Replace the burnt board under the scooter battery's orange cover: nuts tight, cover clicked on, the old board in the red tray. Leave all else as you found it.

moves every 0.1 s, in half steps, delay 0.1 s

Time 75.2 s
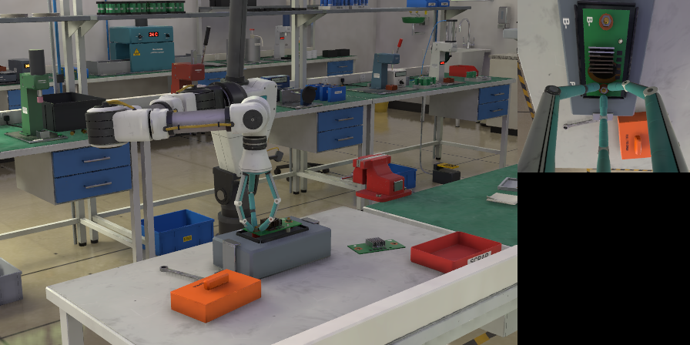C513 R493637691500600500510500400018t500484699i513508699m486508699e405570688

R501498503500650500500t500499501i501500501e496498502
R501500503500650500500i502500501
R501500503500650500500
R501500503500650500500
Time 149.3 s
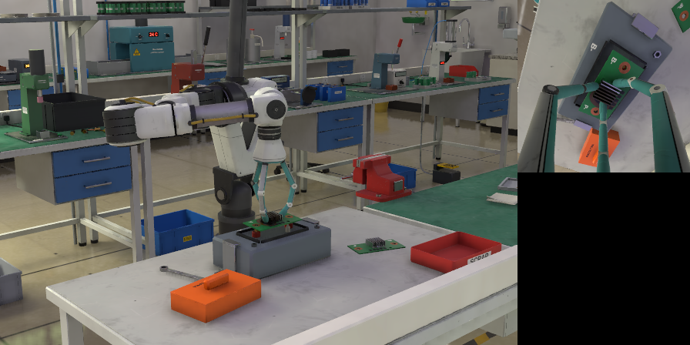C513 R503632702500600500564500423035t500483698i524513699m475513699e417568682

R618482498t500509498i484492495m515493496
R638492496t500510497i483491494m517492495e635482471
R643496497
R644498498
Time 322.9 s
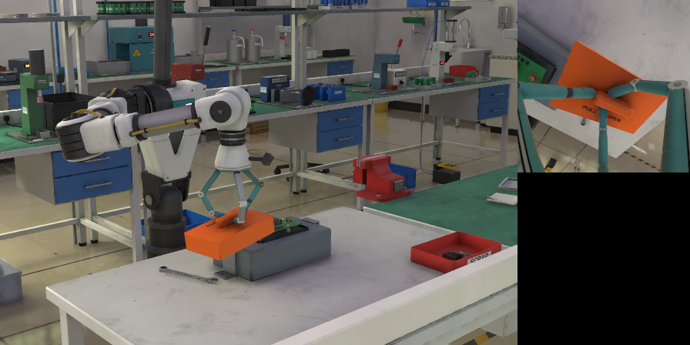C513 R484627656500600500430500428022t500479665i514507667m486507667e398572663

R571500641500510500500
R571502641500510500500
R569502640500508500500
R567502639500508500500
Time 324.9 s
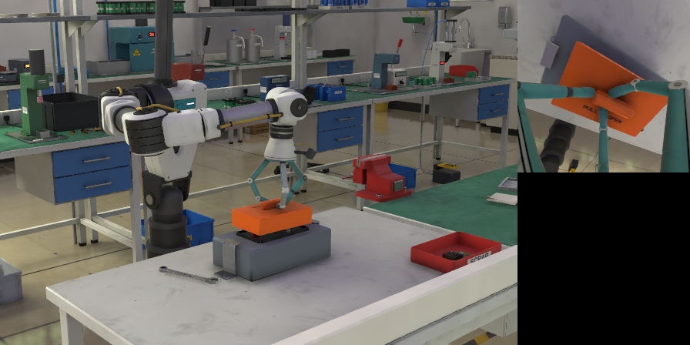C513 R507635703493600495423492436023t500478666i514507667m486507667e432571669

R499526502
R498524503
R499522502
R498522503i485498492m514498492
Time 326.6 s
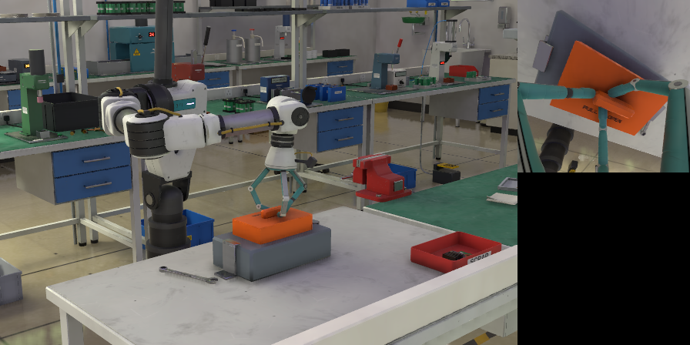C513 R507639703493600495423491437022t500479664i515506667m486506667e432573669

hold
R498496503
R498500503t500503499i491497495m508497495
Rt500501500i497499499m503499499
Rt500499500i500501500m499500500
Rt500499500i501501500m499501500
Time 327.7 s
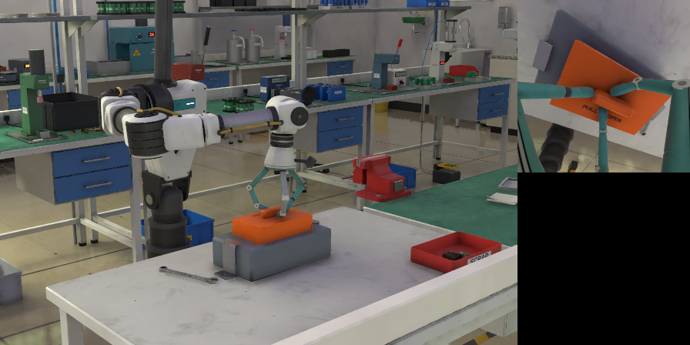C513 R507639703493600495423492436032t500476666i520509667m481509667e432573669

Rt500486512i503503500
Rt500485510i499500500m499502500
hold
Rt500484507
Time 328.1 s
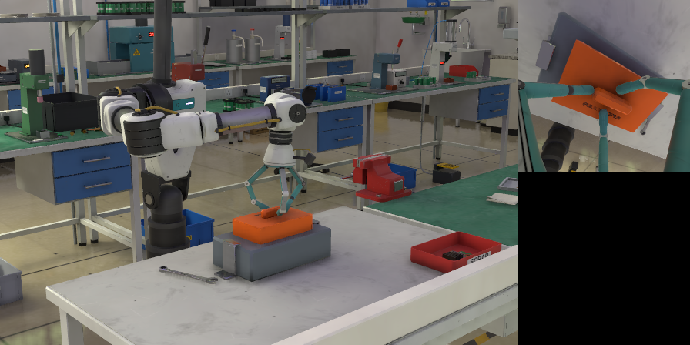C513 R507637703495600495423493437042t500475672i525514667m476514667e431572669

Rt500483507
Rt500482507
Rt500481507
Rt500480507
Rt500479506
Rt500479506
Rt500478506
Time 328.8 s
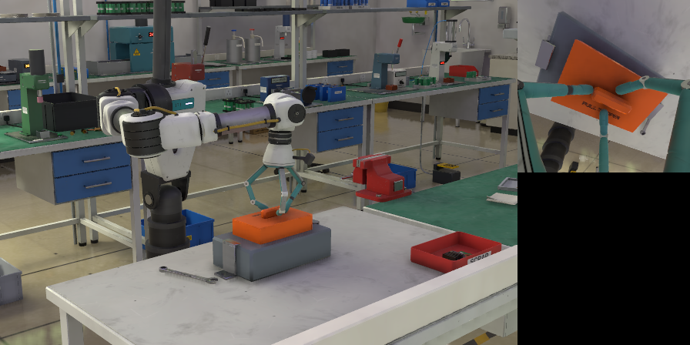C513 R507637702495600496423493436043t500473672i525514667m476514667e431572669

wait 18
Rt500482506
hold
hold
hold
Rt500483506
hold
hold
hold
Rt500483507
hold
hold
hold
R504508505
R504462505500500500500
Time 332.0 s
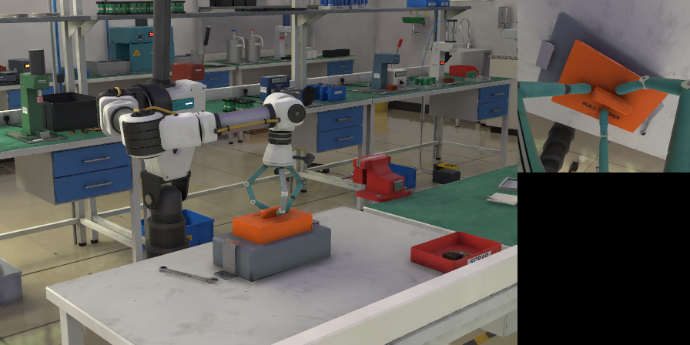C513 R507637702495600496423494436045t500470673i525514667m476514667e431572669

R502414504502500497500
R501386503504500493500
R496382502504500493500t500509494
R493406503504500493500t500515489e482448498
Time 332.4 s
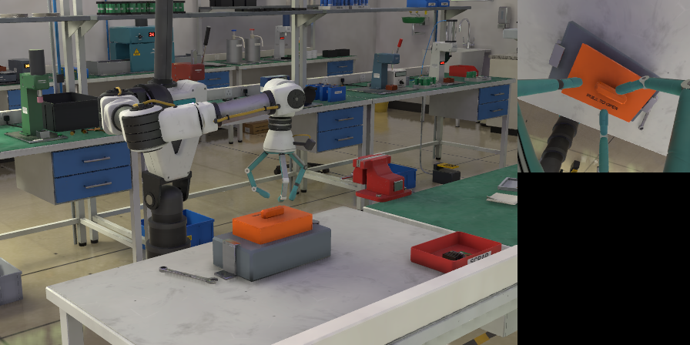C513 R508625703498600497423497436056t500453679i525514667m475514667e430569669

R497434501505500496500t500515490e479446499
R499460502t500508495
hold
hold
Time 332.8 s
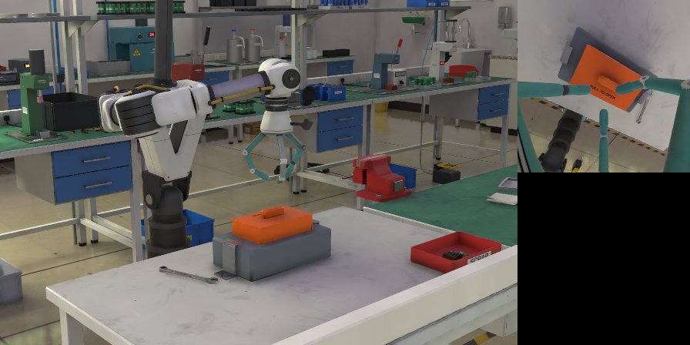C513 R507615703500600500423500436045t500471668i525514667m475514667e427559668

hold
hold
hold
hold
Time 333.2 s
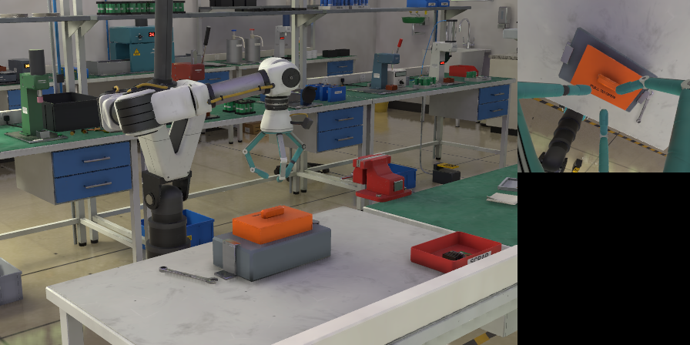C513 R507615703500600500423500436045t500471668i525514667m475514667e427559668

hold
hold
R498500503
hold
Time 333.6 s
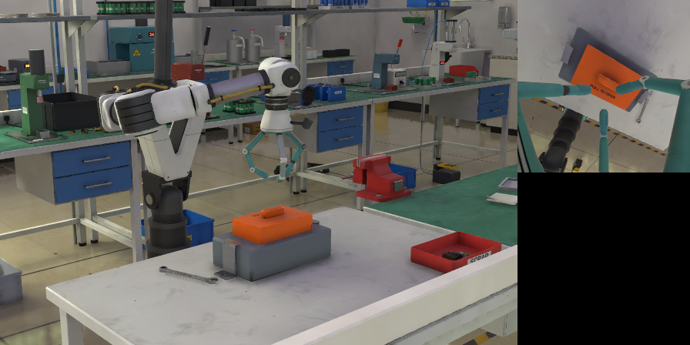C513 R507615703500600500423500436045t500471668i525514667m475514667e427559668

hold
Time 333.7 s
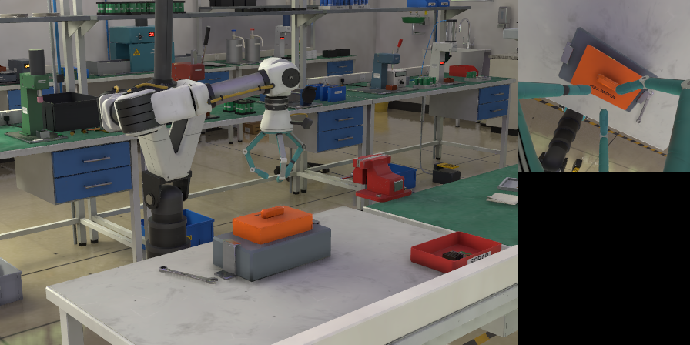C513 R507615703500600500423500436045t500471668i525514667m475514667e427559668

hold
hold
hold
R501498503
done
